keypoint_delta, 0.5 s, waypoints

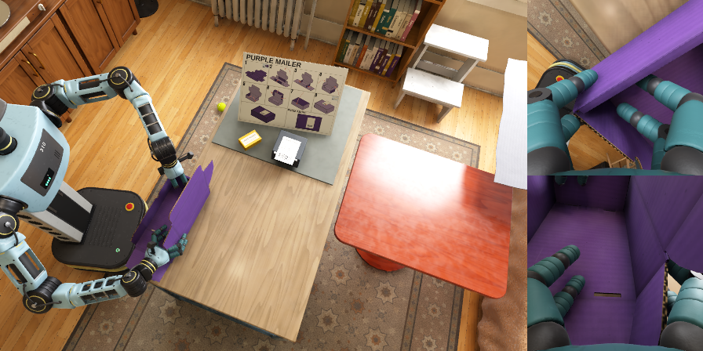R -269 1273 346, 44 34 83, 90 -17 -41, 70, tips 18 -42 131, 19 44 131, -19 43 131, -19 -42 131. L -277 1258 564, 5 100 -8, 54 -10 -84, 34, tips 18 25 128, 19 -25 129, -19 -31 130, -19 10 125. Base. Camera 2094, 4 90 43, 100 -5 0

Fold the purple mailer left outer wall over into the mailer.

R500508503515499492486503506t500499500i500492501m500501500r500489499 L503516491495505511483495526t501505503i500496502m500495501r500515506 B500500499
